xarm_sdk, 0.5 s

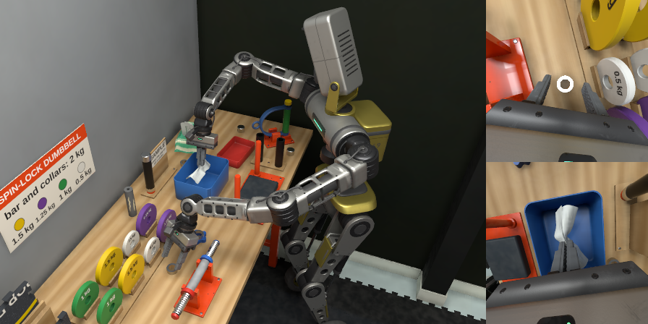R 503 -161 139, 12 21 -97, 87 -50 0, 3. L 660 221 52, 41 23 -88, 50 -87 0, 60. Base. Camera 664 1165 1183, -19 -76 -62, -97 22 2
right.set_servo_cartesian([503.3, -160.6, 138.6, 179.8, -13.9, 60.3])
right.set_gripper_position(21)
left.set_servo_cartesian([659.9, 220.6, 52.3, 180.0, -28.0, 29.9])
left.set_gripper_position(463)
base.move(0.0, 0.0, 0.0)

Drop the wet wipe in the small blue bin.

right.set_servo_cartesian([503.2, -160.7, 97.9, 179.7, -14.0, 60.2])
right.set_gripper_position(330)
left.set_servo_cartesian([659.9, 220.6, 52.1, 180.0, -28.0, 29.9])
